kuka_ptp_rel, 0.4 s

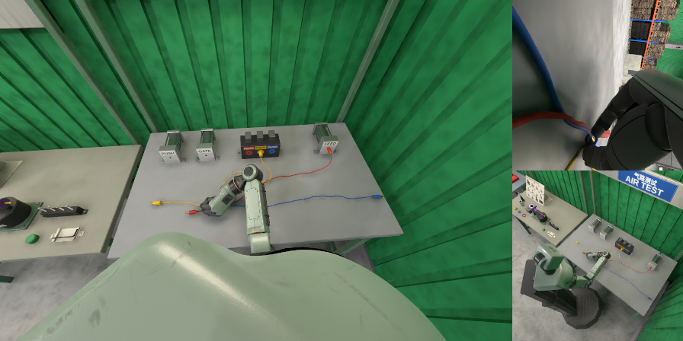R joints -49 12 87 65 -111 -157, 196 458 17, -36 74 -57, -90 -43 1, 3, tips 20 42 147, 21 75 151, 8 52 87, -13 48 77. Torso joints 670. Base. Head 43 54. Camera 82 49 790, 43 40 -81, 68 -73 0

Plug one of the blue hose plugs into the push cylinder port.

GRIP(0.0)
SET_middle({middle_x 0.1, middle_y 0.8, middle_z -5.1})
SET_ring({ring_x 0.0, ring_y 0.1, ring_z -4.0})
